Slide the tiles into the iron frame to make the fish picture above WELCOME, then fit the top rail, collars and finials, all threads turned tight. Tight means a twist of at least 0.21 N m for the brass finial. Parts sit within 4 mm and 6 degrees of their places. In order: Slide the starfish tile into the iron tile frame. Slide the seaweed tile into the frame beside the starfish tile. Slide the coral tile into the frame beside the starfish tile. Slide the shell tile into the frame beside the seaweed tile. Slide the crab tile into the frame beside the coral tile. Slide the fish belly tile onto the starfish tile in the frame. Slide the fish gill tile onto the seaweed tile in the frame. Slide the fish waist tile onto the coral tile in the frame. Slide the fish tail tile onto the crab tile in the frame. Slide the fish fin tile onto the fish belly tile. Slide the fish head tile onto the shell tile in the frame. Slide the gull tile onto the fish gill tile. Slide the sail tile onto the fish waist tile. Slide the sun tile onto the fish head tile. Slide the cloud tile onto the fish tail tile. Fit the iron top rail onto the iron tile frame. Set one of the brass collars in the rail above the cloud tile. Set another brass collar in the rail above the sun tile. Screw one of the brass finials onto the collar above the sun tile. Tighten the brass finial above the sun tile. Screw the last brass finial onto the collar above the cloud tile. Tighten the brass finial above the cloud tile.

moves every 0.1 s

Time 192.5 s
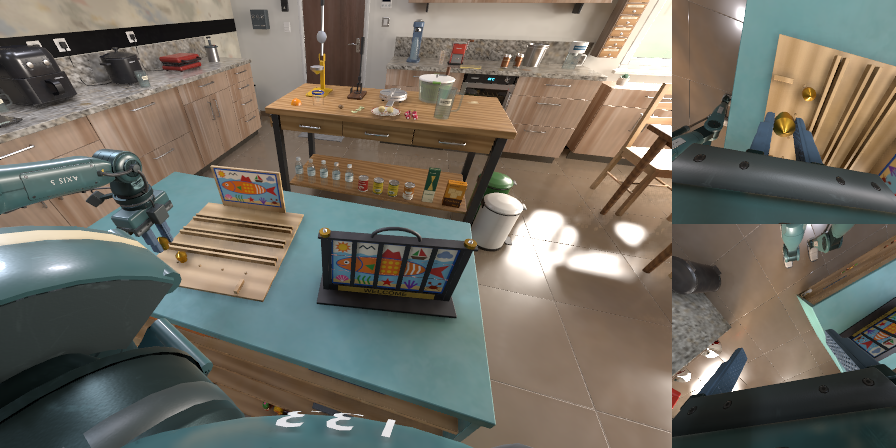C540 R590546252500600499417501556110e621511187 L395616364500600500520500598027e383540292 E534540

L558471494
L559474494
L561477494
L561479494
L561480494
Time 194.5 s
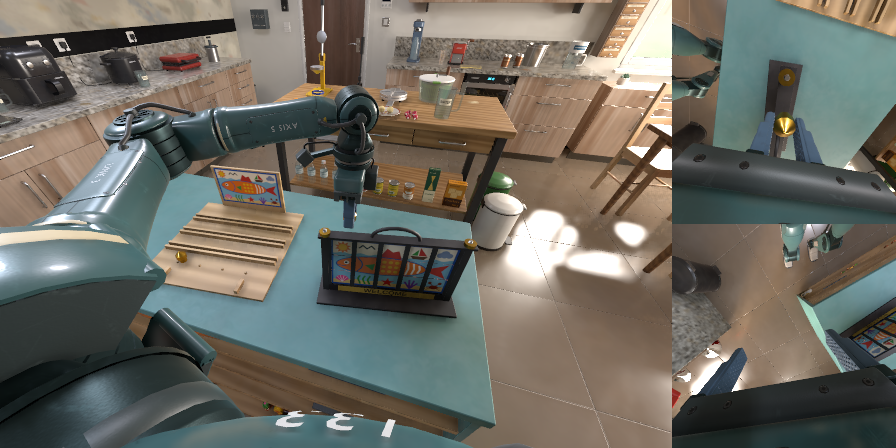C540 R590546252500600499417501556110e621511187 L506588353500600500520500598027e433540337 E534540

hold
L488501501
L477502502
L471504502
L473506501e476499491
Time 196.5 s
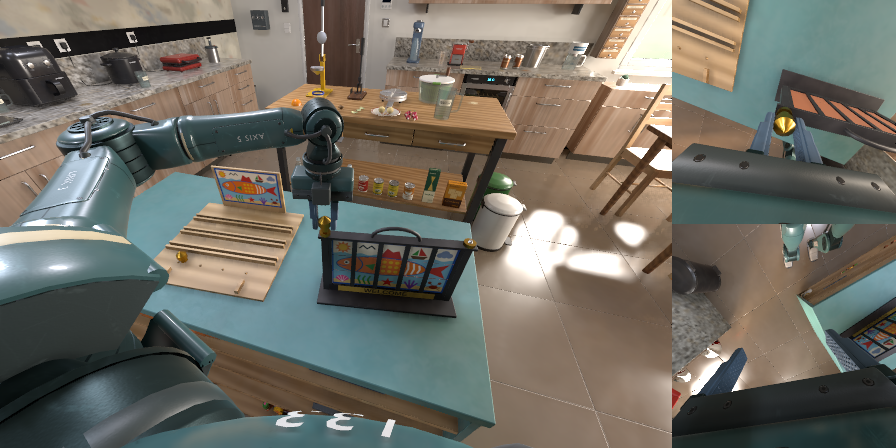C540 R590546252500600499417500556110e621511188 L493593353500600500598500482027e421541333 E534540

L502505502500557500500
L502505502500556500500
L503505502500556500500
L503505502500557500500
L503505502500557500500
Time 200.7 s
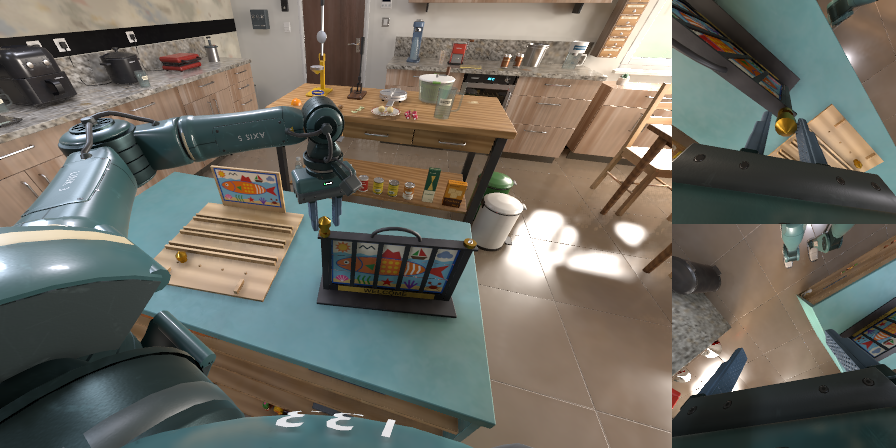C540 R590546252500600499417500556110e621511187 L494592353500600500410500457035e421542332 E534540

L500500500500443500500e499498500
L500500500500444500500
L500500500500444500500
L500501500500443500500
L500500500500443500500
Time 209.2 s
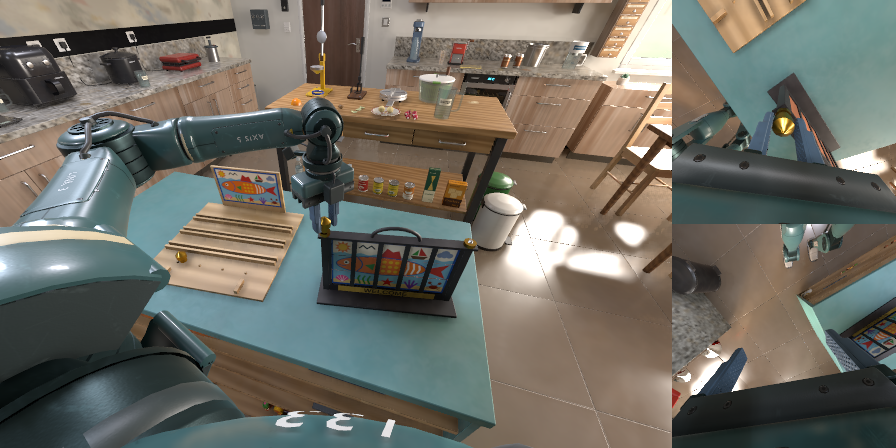C540 R590546252500600499417500556110e621511187 L493593353500600500582500557028e421542332 E534540

L501500500500500500500
hold
L502500501500512500500
L502500501500535500500
L502500501500551500500
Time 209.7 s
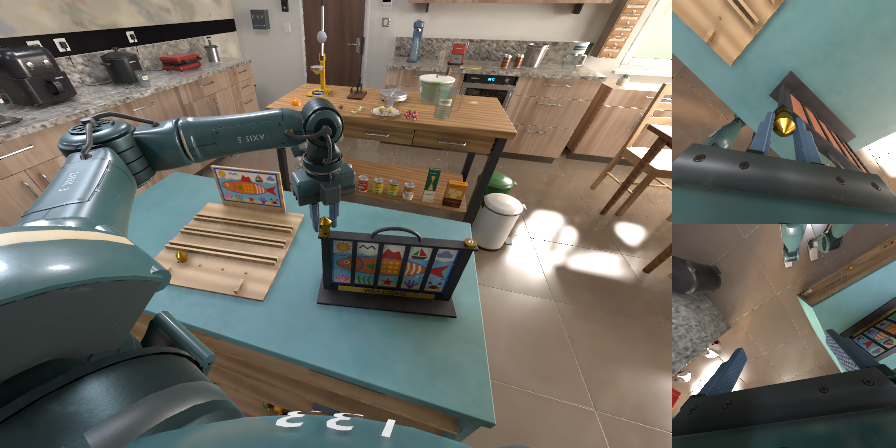C540 R590545252500600499417501556110e621511187 L493593353500600499596500529027e421542333 E534540

L502500501500556500500e501498501
L502500501500557500500
L502500501500558500500
L502500501500557500500
L502500501500558500500
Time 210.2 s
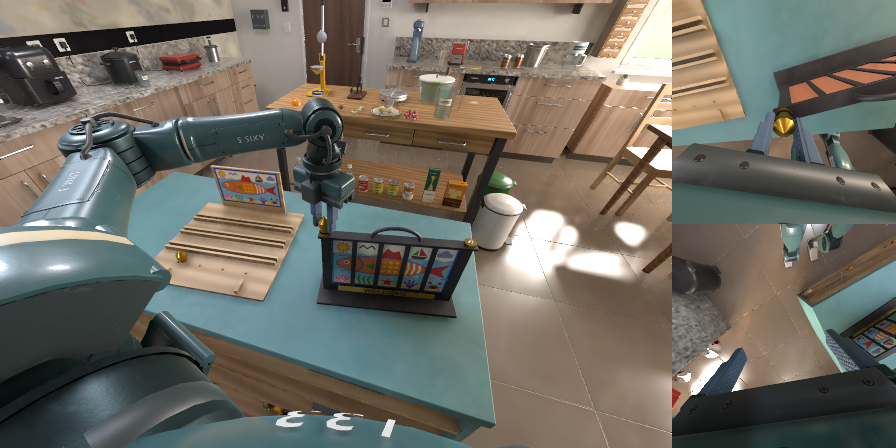C540 R590545252500600499417501556110e621511187 L493593353500600499574500433027e421542332 E534540

L502500501500557500500e501498501
L502500501500557500500
L502500501500557500500
L502500501500558500500
L503500501500558500500
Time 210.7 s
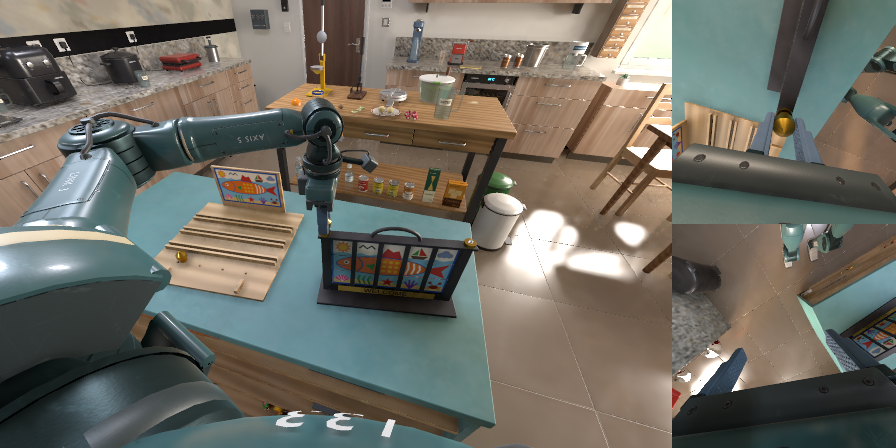C540 R590545252500600499417501556110e621511187 L493593353500600500479500402027e421542332 E534540

L503500500500557500500e501498501
L502500500500557500500
L502500500500557500500
L502500500500557500500
L502500500499558500500
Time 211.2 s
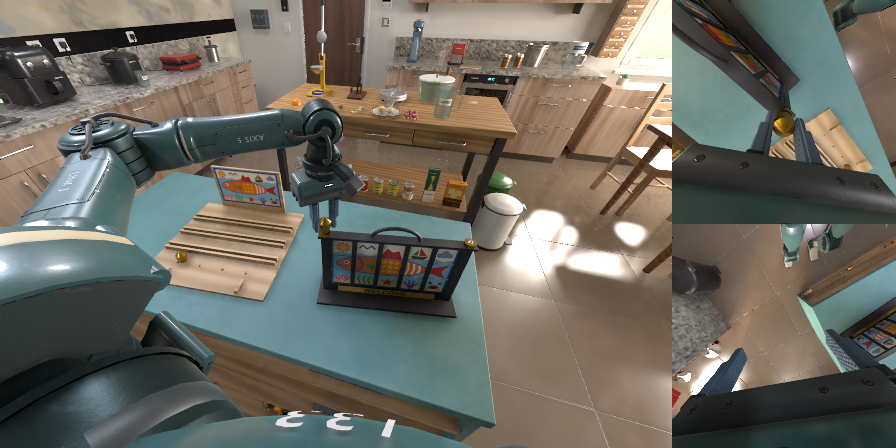C540 R590546252500600499417501556110e621511187 L493593353500600500405500467027e421542332 E534540

L502500500499558500500e501498501
L502500500500557500500
L502500500500557500500
L502500500500558500500
L502500500500558500500
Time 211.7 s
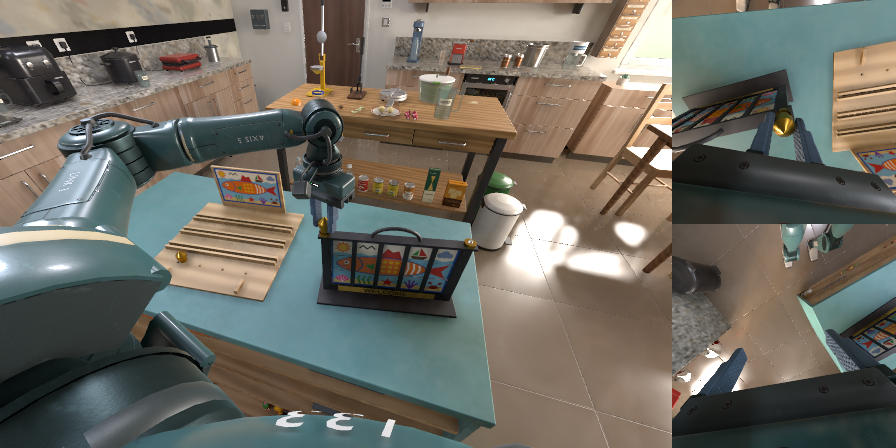C540 R590546252500600499417501556110e621511187 L493593353500600500424500565027e421542332 E534540

L502500500500557500500
L502500500500545500500e501497501
L502500500500523500500
hold
hold
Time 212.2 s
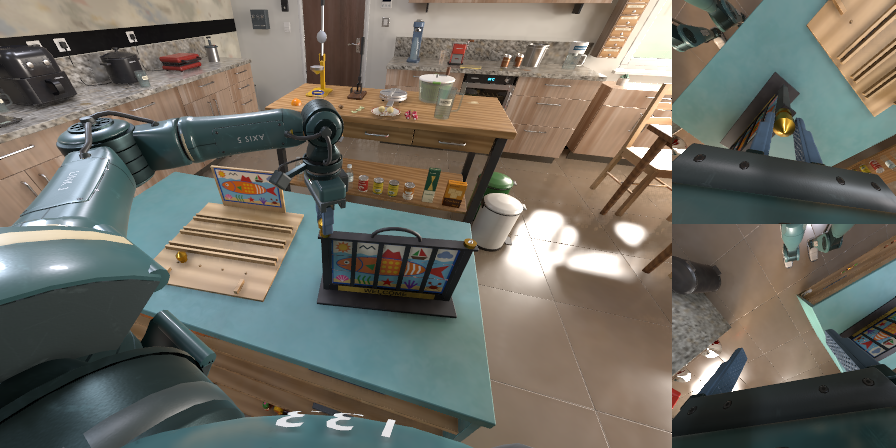C540 R590546252500600499417501556110e621511187 L493593353500600500465500594027e421541332 E534540

L502500500500501500510
L502500500500501500508
hold
hold
L499500500500496500500
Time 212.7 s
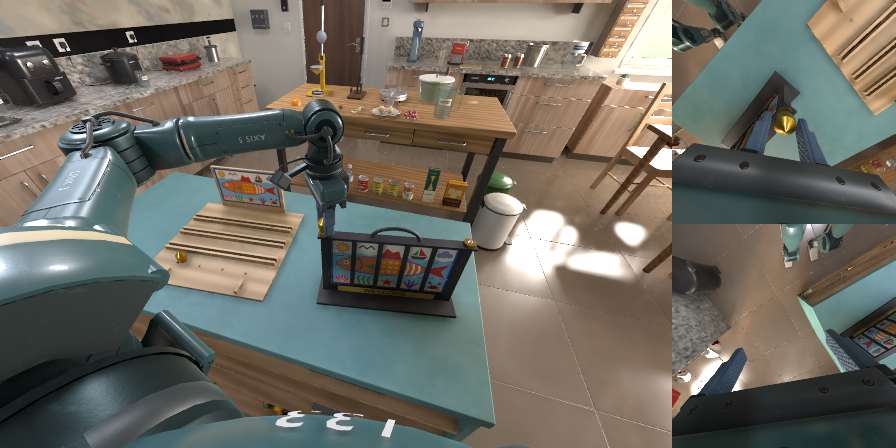C540 R590546252500600499417500556110e621511187 L494593353500600500465500594035e421541332 E534540

L499500500500477500500
L500500500500456500500
L500500500500446500500
L500500500500444500500
L500500500500444500500
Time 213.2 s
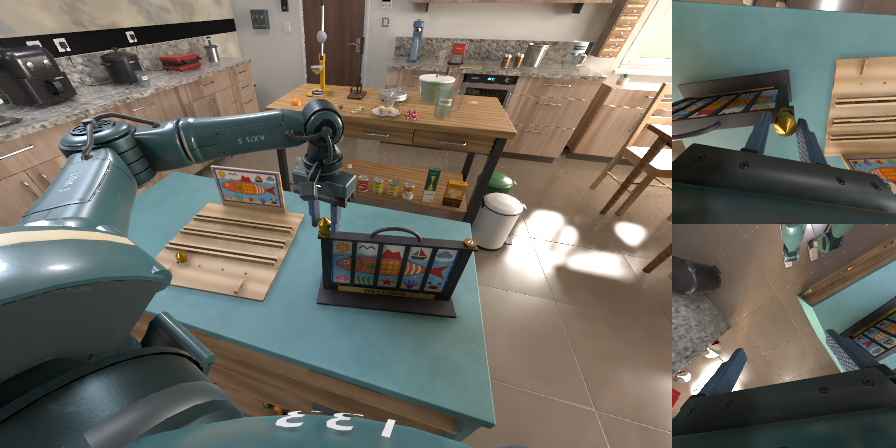C540 R590546252500600499417500556110e621511187 L493593353500600500411500546035e421542332 E534540

L500500500500444500500e501497501
L500500500500444500500
L500500500500444500500
L500500500500444500500
L500500500500444500500
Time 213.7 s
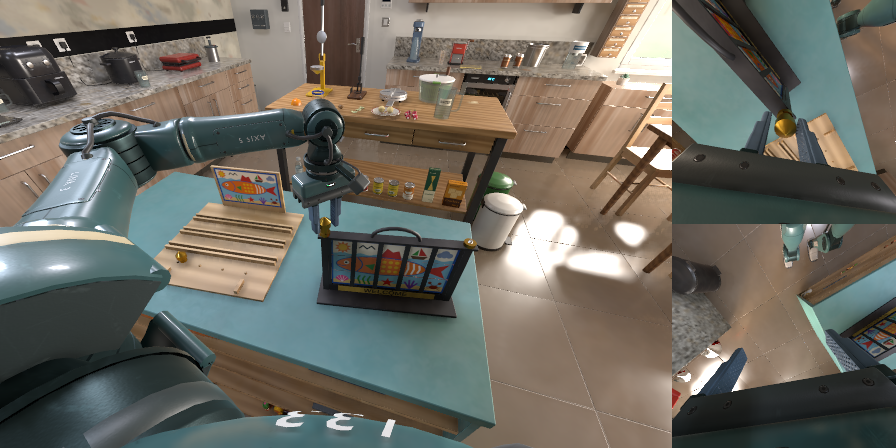C540 R590546252500600499417500556110e621511187 L494593353500600500421500439035e422542333 E534540

L500500500500444500500
L500500500500444500500e499498500
L500500500500443500500
L500500500500443500500
L500500500500444500500
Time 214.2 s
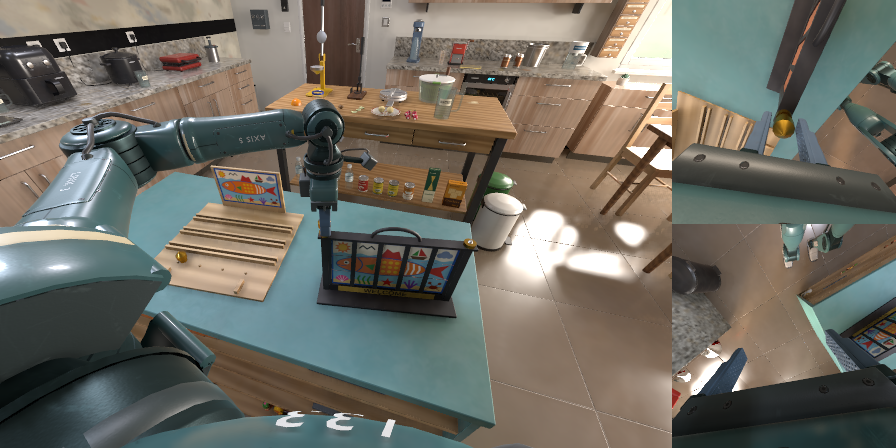C540 R590546252500600499417501556110e621511187 L494593353500600499512499401035e421542333 E534540

L500500500500444500500
L500500500500444500500e499498500
L500500500500444500500
L500500500500443500500
L500500500500444500500
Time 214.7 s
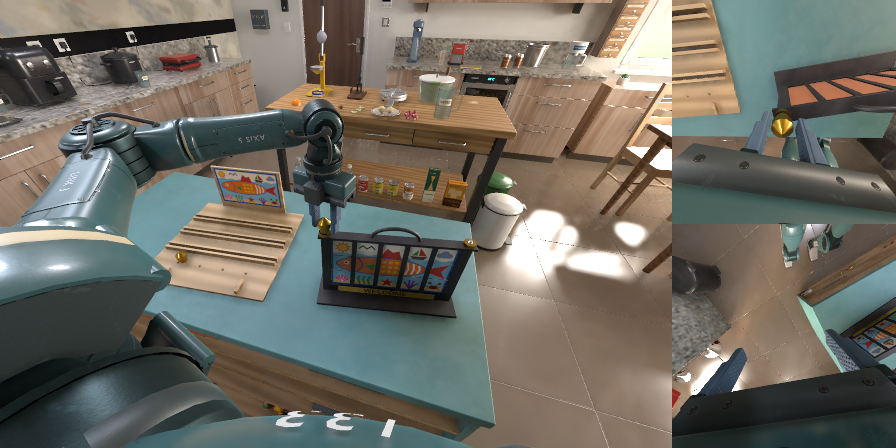C540 R590546252500600499417500556110e621511187 L494593353500600499592499460035e421542332 E534540

L500500500500444500500
L500500500500443501500e500497501
L500500500500443501500
L500500500500448500500
L500501500500467500500
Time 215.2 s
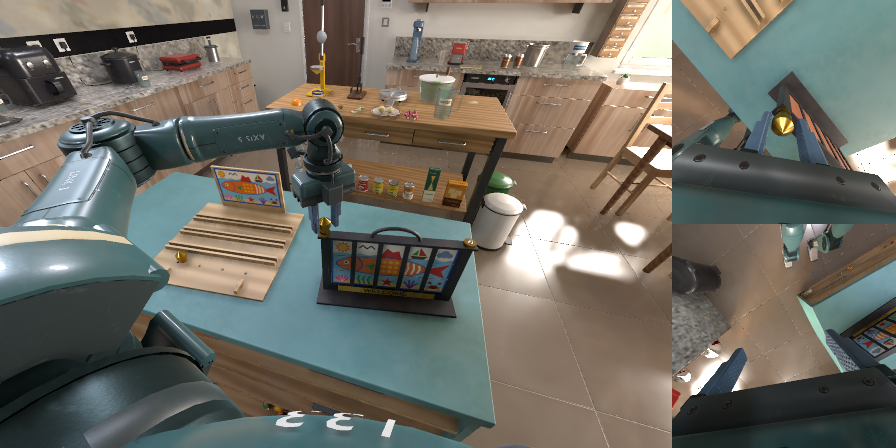C540 R590546252500600499417500556110e620511187 L493593353500600499585500553035e421541332 E534540

L500500500500487500500
hold
L500500500500500500465
hold
hold
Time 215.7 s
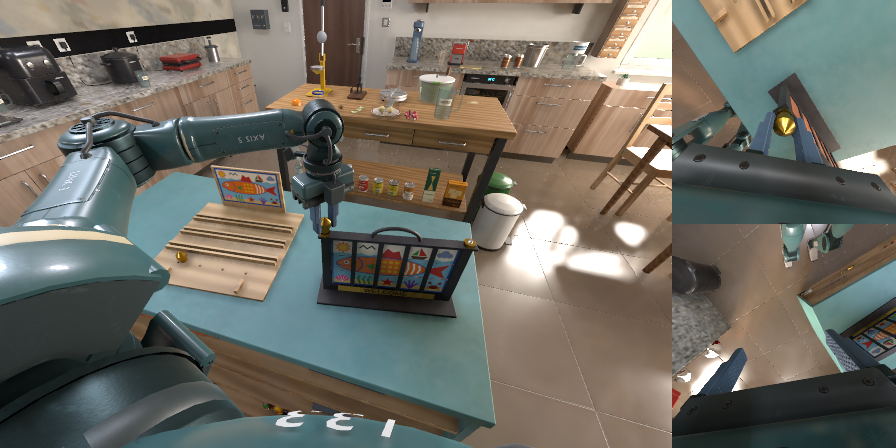C540 R590546252500600499417501556110e621511187 L493593353500600499582500558027e421542333 E534540

hold
L501500501500504500500
L501500501500523500500
L501500501500544500500
L502500501500555500500
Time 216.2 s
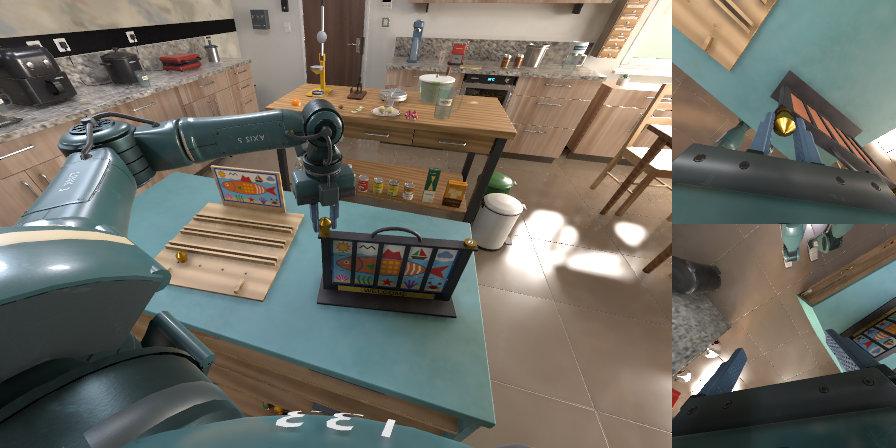C540 R590546252500600499417501556110e621511187 L493593353500600499598500519027e421542333 E534540

L502500501500558500500e501498501
L502500501500558499500
L502500501500557499500
L502500501500557500500
L502500501500558500500
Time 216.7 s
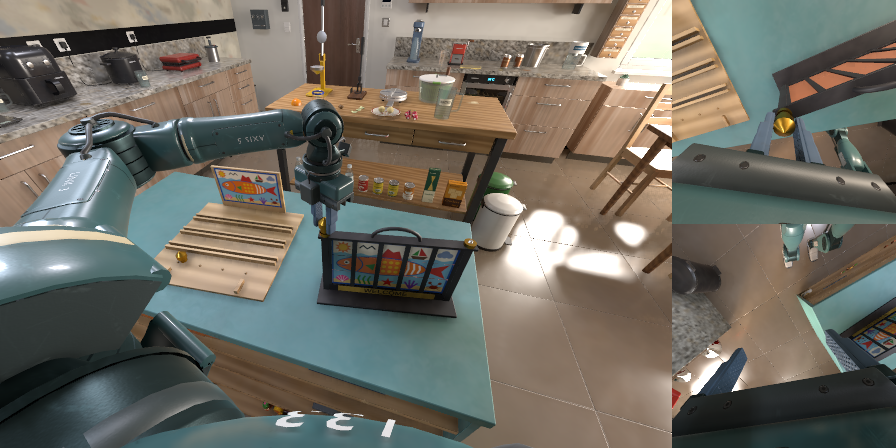C540 R590546252500600499417501556110e621511187 L493593353500600500566500425027e421542332 E534540

L503500501500557500500
L503500501500557500500e500497501
L503500501500558499500
L503500501500558499500
L503500500499557500500
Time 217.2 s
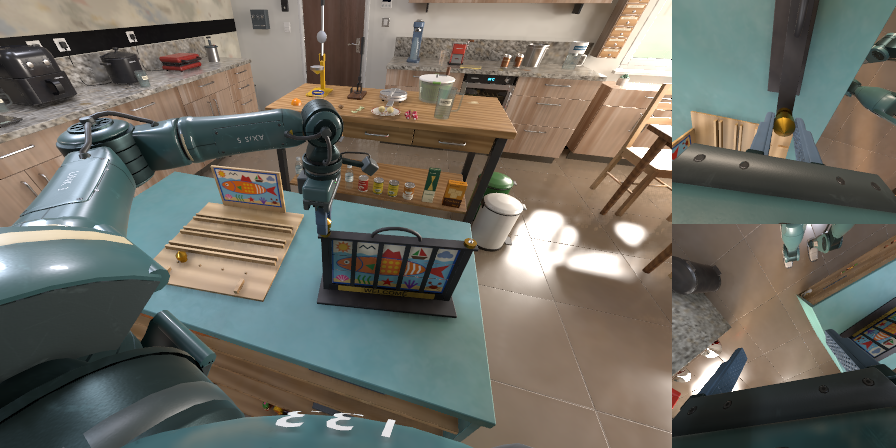C540 R590545252500600499417501556110e621511187 L493593353500600500470500405027e421542332 E534540

L503500500499557500500
L503500500499558500500
L503500500499558500500e501498501
L503500500499557500500
L502500500499557500500
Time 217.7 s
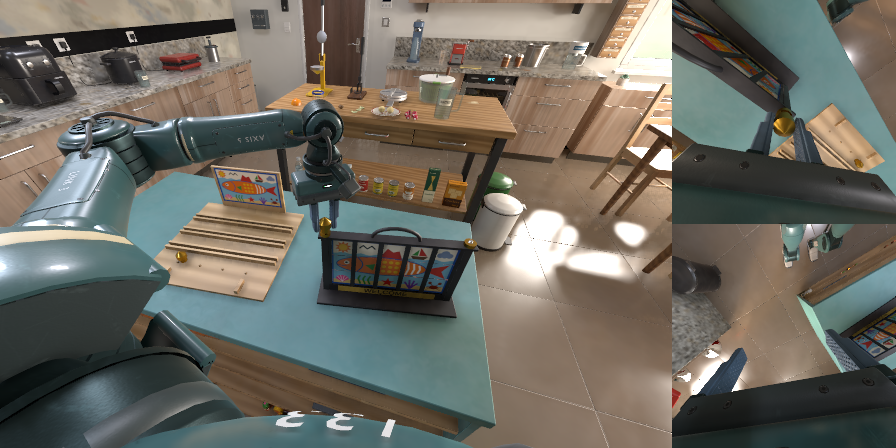C540 R590546252500600499417501556110e621511187 L493593353500600500403500478027e421542332 E534540

L502500500499558500500
L502500500500557500500
L502500500500557500500
L502500500500557500500e501497501
L502500500500557500500
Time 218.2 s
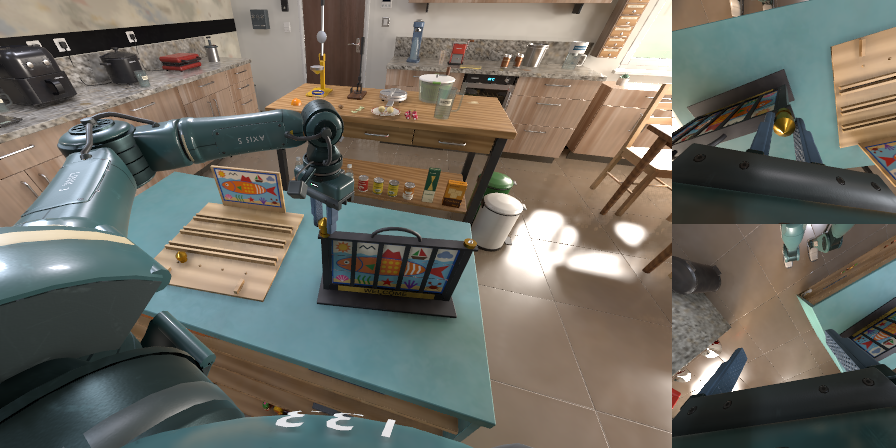C540 R590546252500600499417501556110e621511187 L493593353500600500431500572027e421542332 E534540

L502500500500554500500
L501500500500535500500
hold
hold
hold
L501500500500501500510
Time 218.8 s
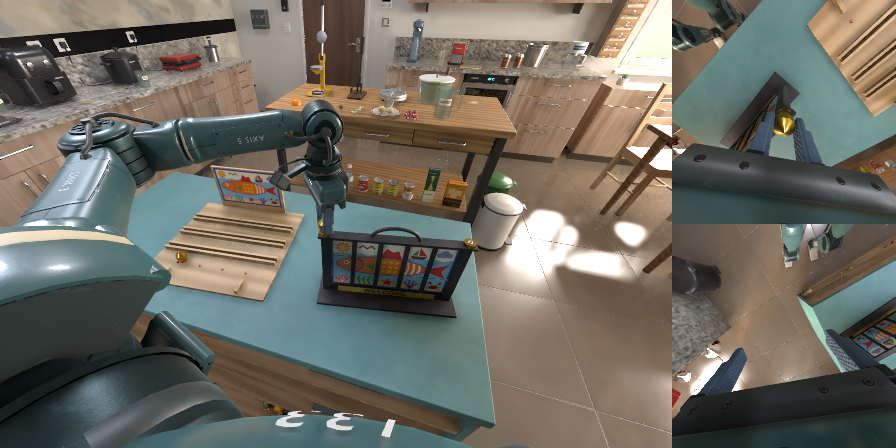C540 R590546252500600499417501556110e621511187 L493594353500600500465500594027e421542332 E534540

L501500500500501500508
hold
hold
L500500500500487500500
L500500500500466500500
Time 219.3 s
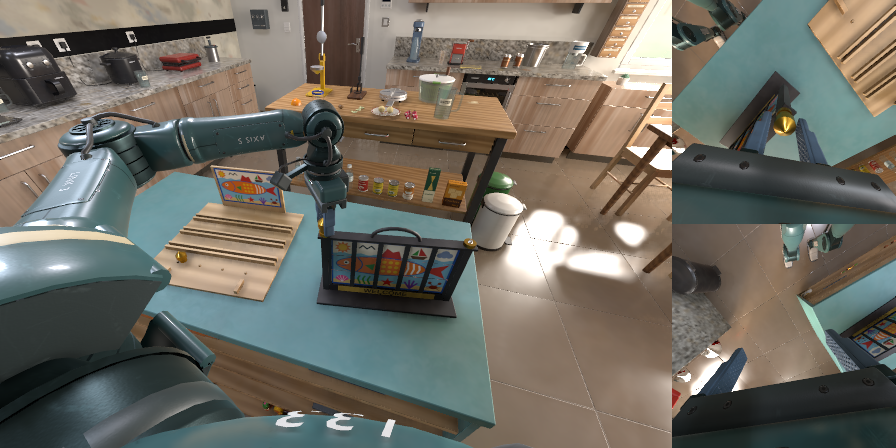C540 R590546252500600499417500556110e621511187 L494593353500600500460500592035e421542332 E534540

L500500500500450500500
L500500500500445500500
L500500500500444500500e501497501
L500500500500444500500
L500500500500445500500
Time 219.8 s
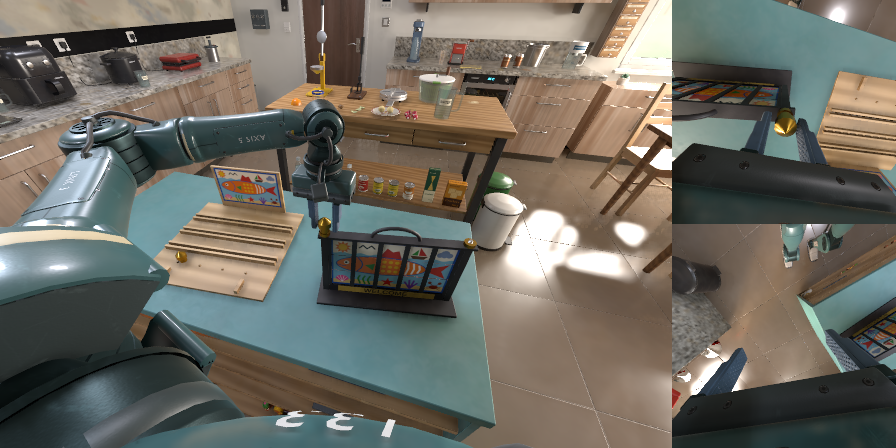C540 R590546252500600499417500556110e621511187 L494593353500600500402500518035e421541333 E534540

L500501500500444500500
L500500500500444500500
L500500500500444500500
L500500500500444500500e498497500
L500500500500444500500
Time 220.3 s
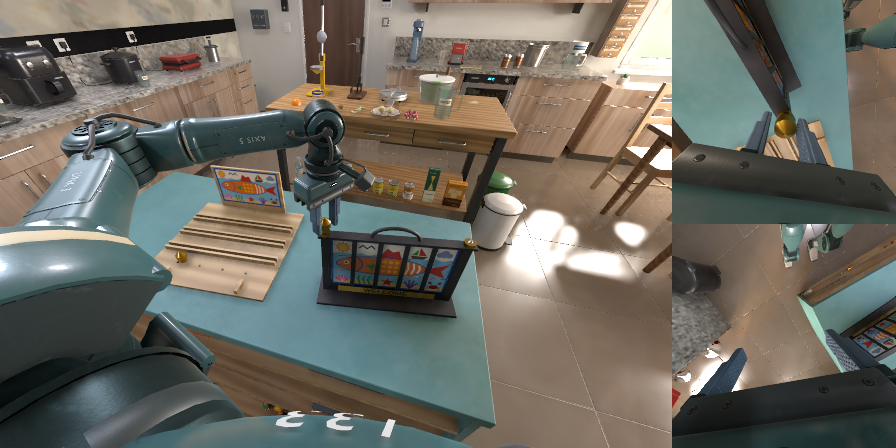C540 R590546252500600499417500556110e621511187 L494594353500600500434499425035e422542333 E534540

L500499500500444499500
L500500500500445500500
L500500500500444500500
L500500500500444500500
L500500500500444500500e498497500
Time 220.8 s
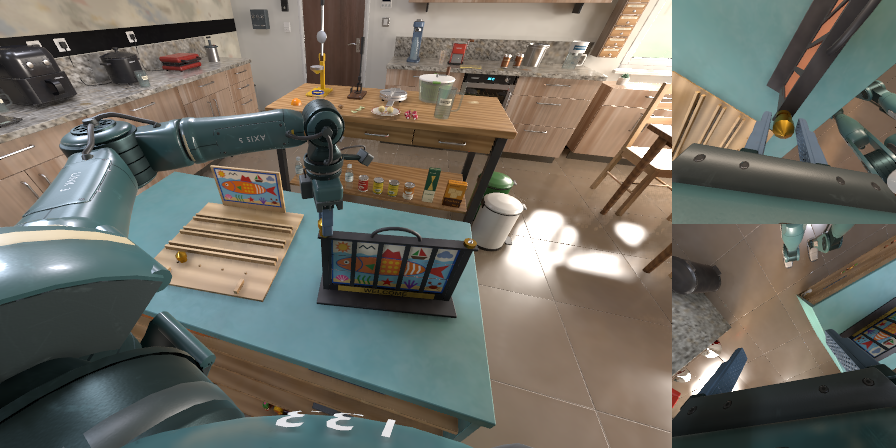C540 R590546252500600499417500556110e620511187 L494593353500600499530499405035e421542332 E534540

L500500500500444500500
L500500500500444500500
L500501500500444500500
L500500500500444500500
L500500500500444500500
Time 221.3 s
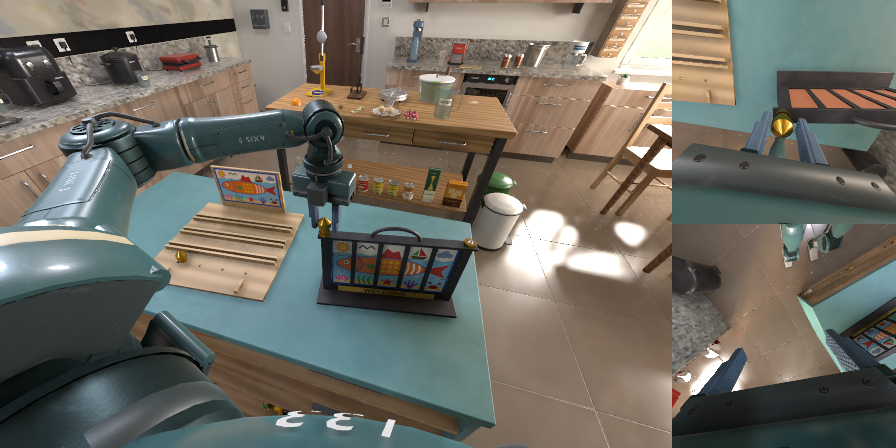C540 R590546252500600499417501556110e621511187 L494593353500600499597499477035e421542332 E534540

L500500500500444500500e499499500
L500500500500444500500
L500499500500444500500
L500500500500444500500
L500500500500444500500e501497501
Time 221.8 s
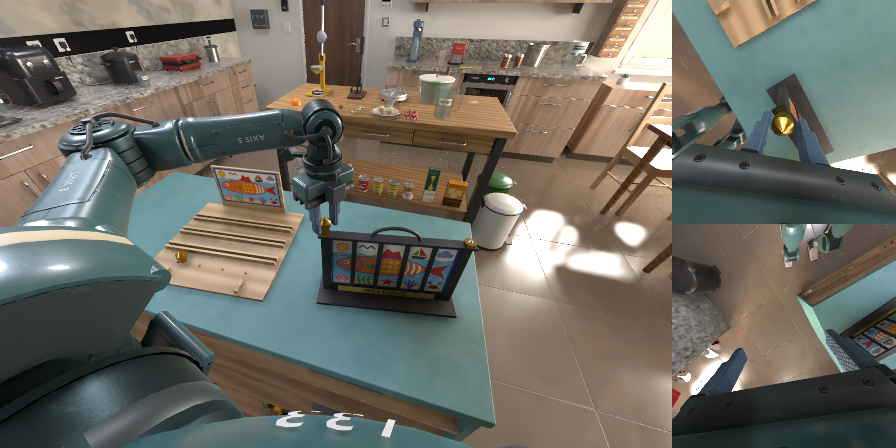C540 R590545252500600499417500556110e621511187 L494593353501600500570500571035e421542332 E534540

L500500500500444500500
L500500500500457500500
L500501500499479500500
L500500500499494500500
hold
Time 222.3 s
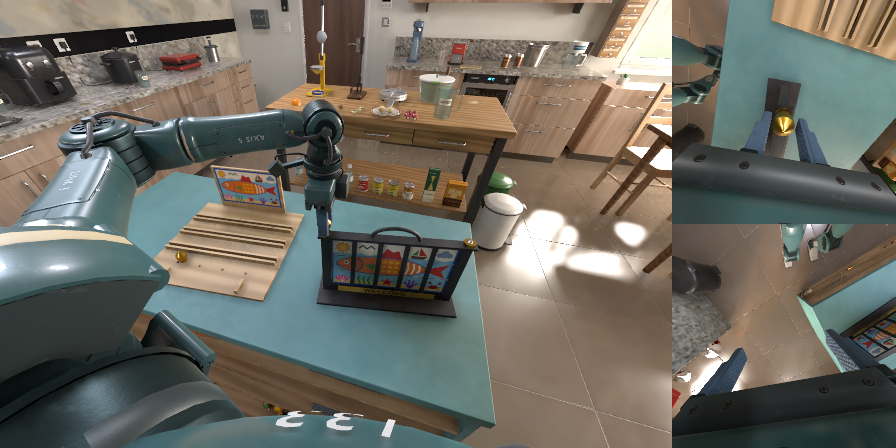C540 R590546252500600499417501556110e621511187 L494593353500600499517501598035e421542332 E534540

L500500500500500500465
hold
hold
hold
L500500501501512500500
